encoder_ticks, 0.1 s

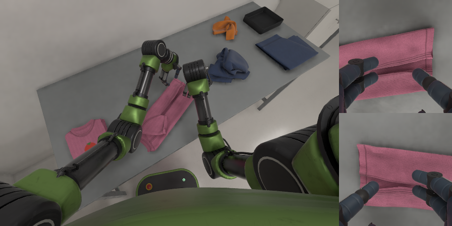R joints -8 6 119 -22 -89 -145, 532 -195 105, 6 6 -100, -84 54 -2, 44, tips 0 -31 145, 12 30 147, -12 30 147. L joints -27 34 78 25 -78 151, 610 -117 105, -7 -6 -100, 49 -87 2, 45, tips 0 32 145, 12 -31 147, -12 -31 147. Torso joints 587. Base. Camera 95 -12 772, 43 -8 -90, -18 -98 0
1960,2117,3405,1797,1032,401,44,0,-31,145,12,30,147,-12,30,147,1737,2430,2934,2334,1158,3763,45,0,32,145,12,-31,147,-12,-31,147,587,0,0,2048

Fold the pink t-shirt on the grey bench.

1973,2114,3364,1798,1074,411,44,0,-31,145,12,30,147,-12,30,147,1731,2437,2880,2326,1210,3755,45,0,31,145,12,-31,147,-12,-31,147,587,0,0,2048
